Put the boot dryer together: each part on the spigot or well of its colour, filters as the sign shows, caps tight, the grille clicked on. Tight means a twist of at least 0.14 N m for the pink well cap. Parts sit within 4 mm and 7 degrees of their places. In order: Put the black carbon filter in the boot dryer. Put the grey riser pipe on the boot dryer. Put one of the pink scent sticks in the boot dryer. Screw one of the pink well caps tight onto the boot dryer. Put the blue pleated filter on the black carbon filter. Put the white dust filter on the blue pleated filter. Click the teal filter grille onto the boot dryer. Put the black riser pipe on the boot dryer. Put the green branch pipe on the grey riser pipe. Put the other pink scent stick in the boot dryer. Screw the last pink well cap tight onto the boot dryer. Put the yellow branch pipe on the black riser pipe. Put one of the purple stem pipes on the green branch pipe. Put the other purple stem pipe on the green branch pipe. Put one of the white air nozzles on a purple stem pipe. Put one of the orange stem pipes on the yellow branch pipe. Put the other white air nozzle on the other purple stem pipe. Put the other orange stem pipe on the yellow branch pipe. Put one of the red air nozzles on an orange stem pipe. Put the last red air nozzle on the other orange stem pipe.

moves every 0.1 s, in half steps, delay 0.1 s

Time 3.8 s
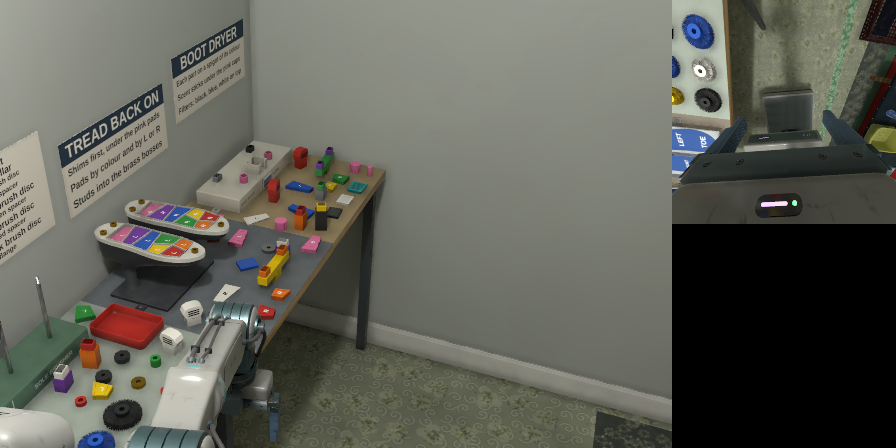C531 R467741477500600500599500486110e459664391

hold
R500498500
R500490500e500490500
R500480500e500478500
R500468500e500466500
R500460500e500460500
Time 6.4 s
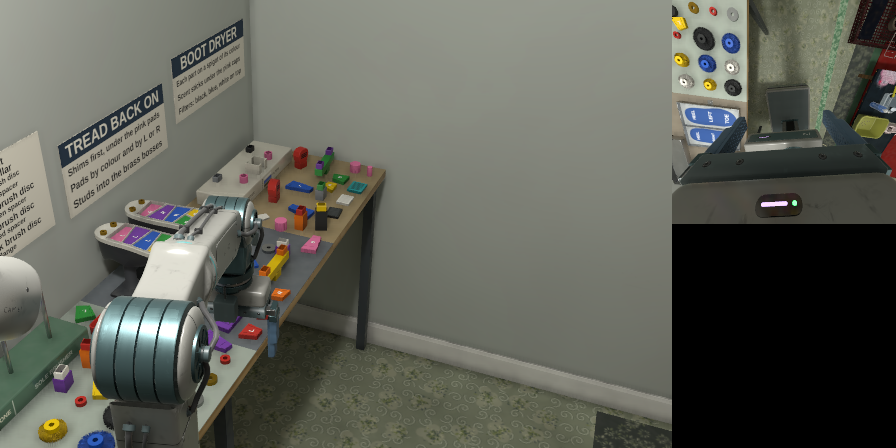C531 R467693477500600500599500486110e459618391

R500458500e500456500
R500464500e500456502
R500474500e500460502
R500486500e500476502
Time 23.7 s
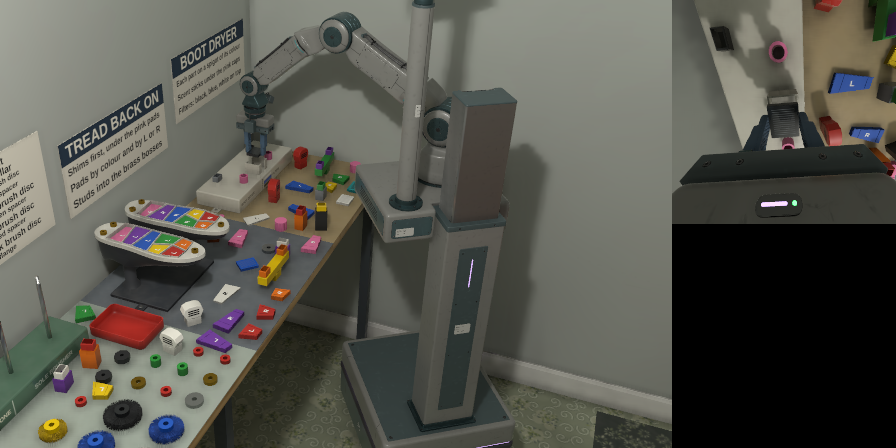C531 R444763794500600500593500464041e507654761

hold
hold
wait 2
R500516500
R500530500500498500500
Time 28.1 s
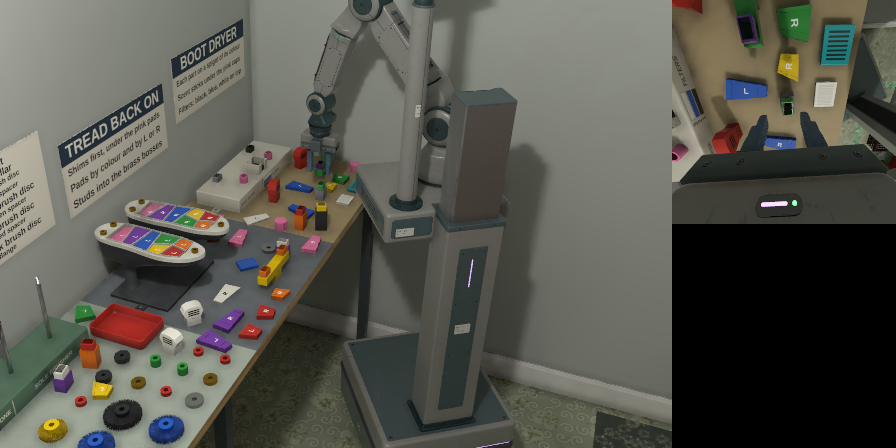C531 R496769772500600500595500469046e526629754

R500520500
R500508500
hold
hold
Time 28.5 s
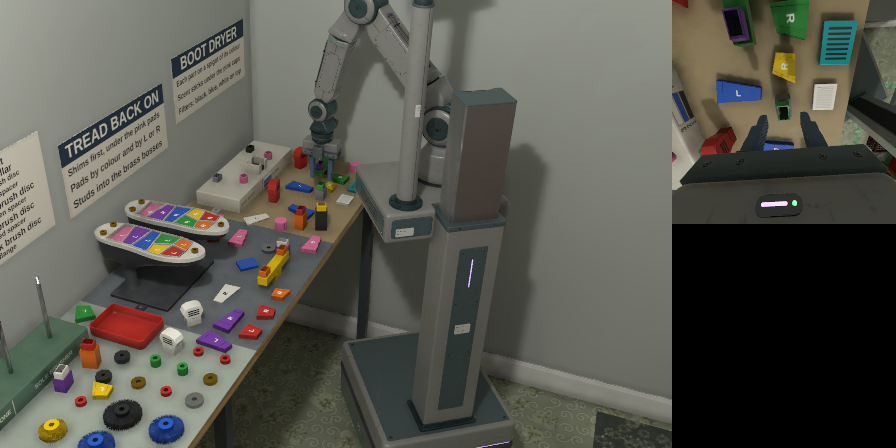C531 R497773772500600500595500469046e524632755

R500516502500500500491
R500534502
R500550502
R500552500
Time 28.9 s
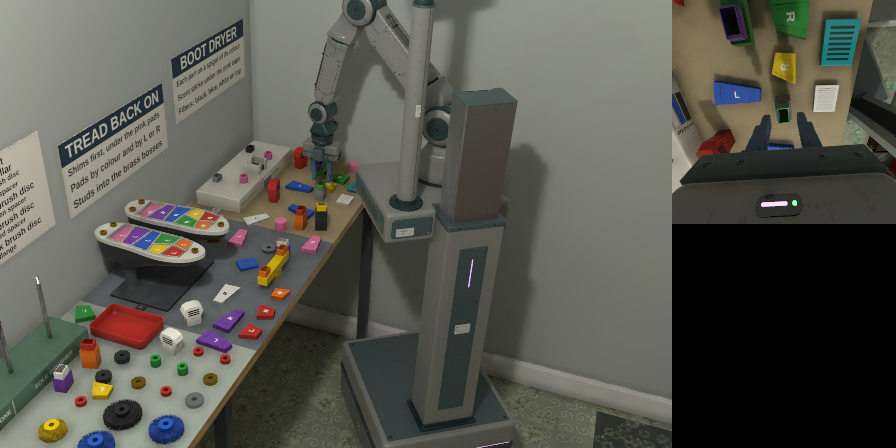C531 R497776772500600500595500469037e522635757

R502546500
R500534500
R500520500
hold
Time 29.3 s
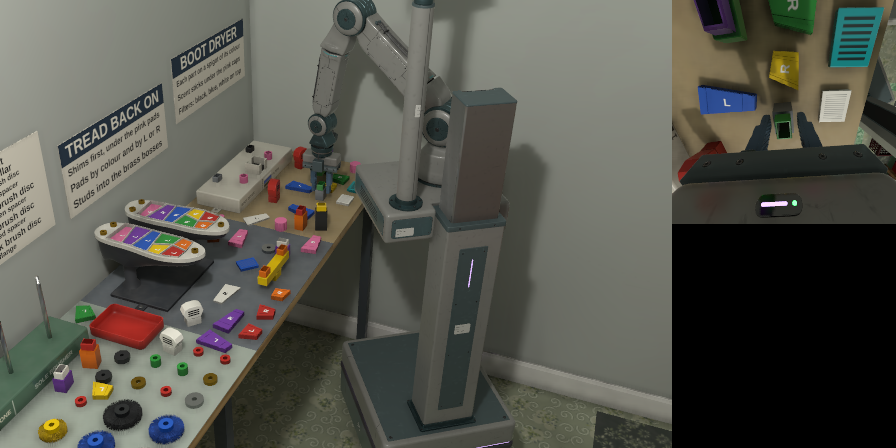C531 R497785772500600500595500469037e516642760

hold
R500498500500498500463
hold
R500500500500500500500
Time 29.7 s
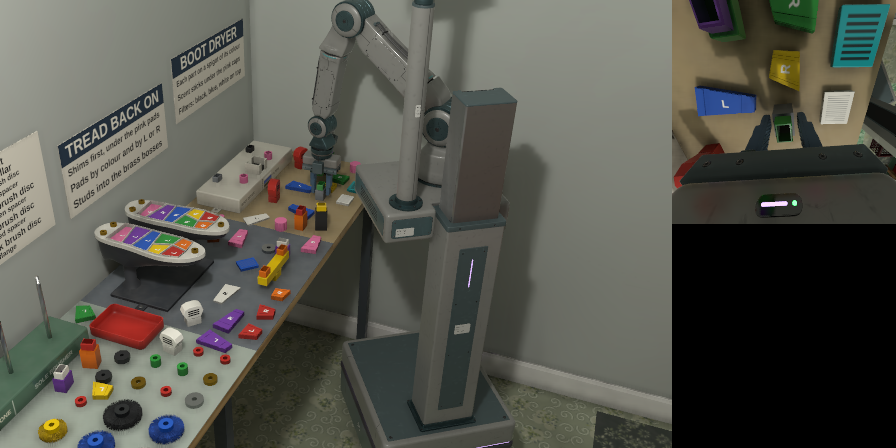C531 R496786772500600500595500470026e516643760

hold
hold
hold
R500476500
R498450500
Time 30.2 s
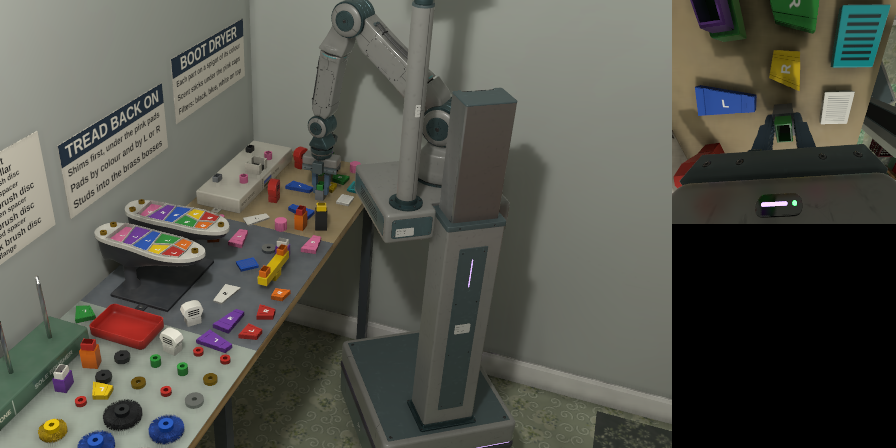C531 R496786772500600500595500470026e516643760

R488422500
R476410500e548442470
R445414501500502500500
R419432500
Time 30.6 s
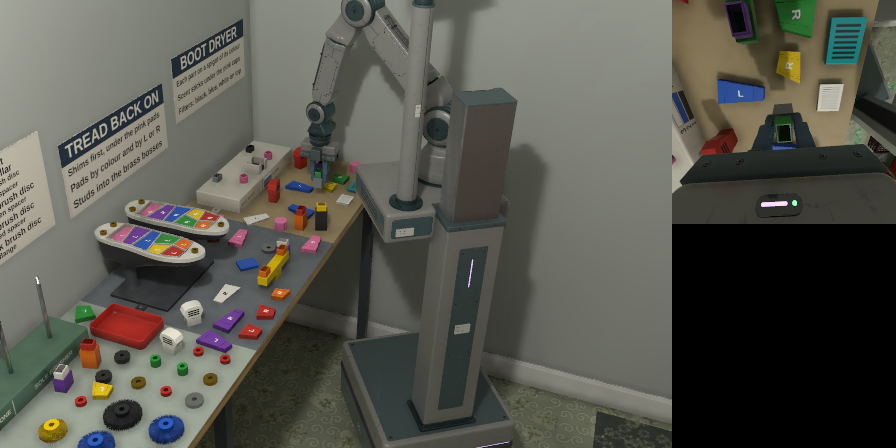C531 R494773772500600500595500470026e523633755

R398452499500502500500
R391468500500502500500
R389478501500504500500
R388484499
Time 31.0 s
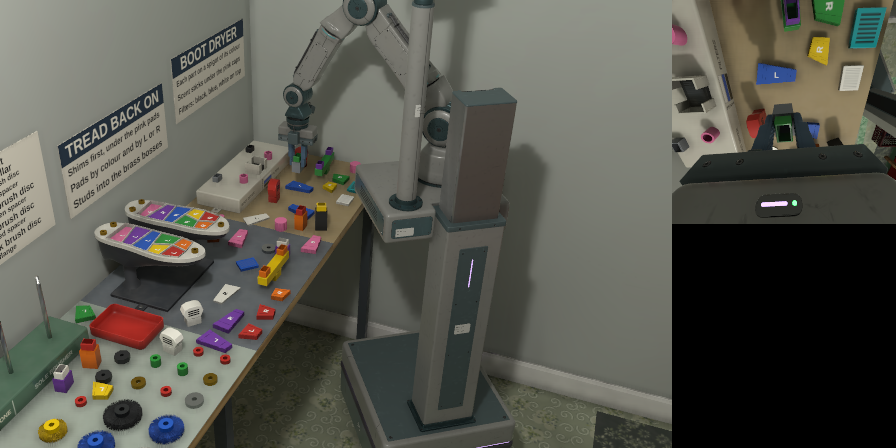C531 R475761772500600500595500468026e522631750

R386488499
R387490501500502502500
R387492501
R387492501500504500500
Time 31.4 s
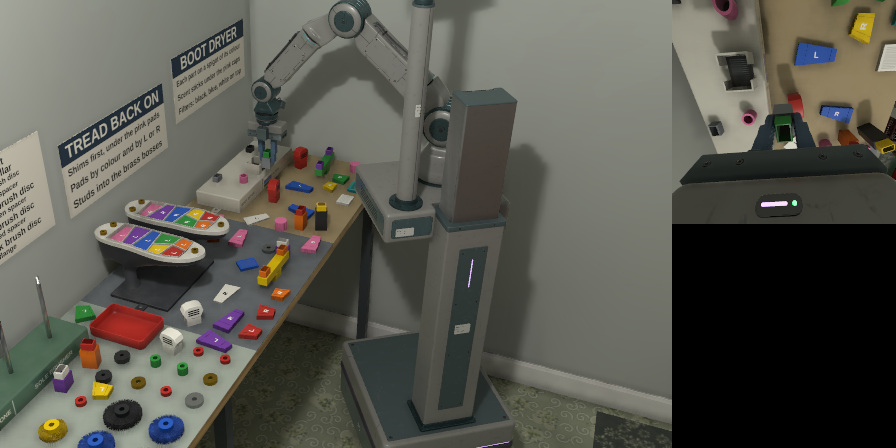C531 R452759772500600500594500466026e512640748

R386494499
R391496500500502502500
R409506499
R431514502
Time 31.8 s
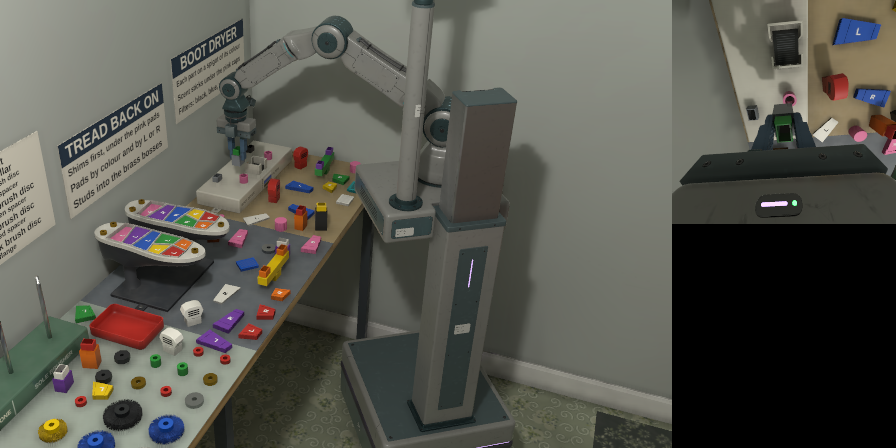C531 R429757772501600500593499465026e501655747

R462524500
R484528501
R498524500
R500518500
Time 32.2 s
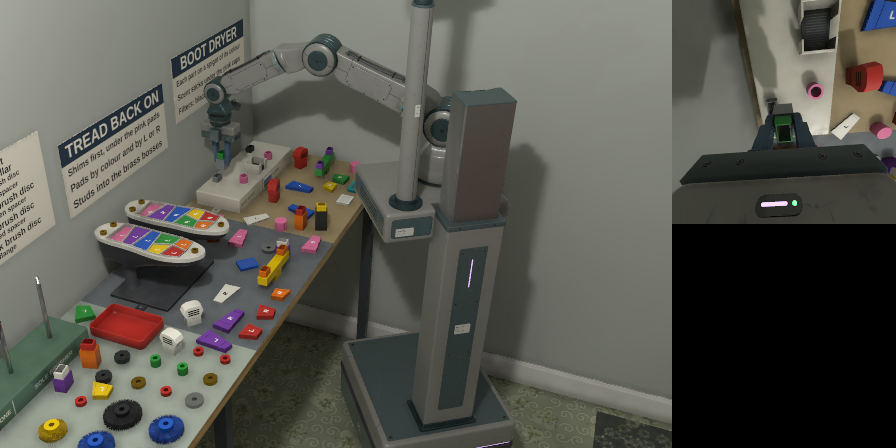C531 R420762772500600500593500465026e496666747

R500510500
R500506500
hold
hold
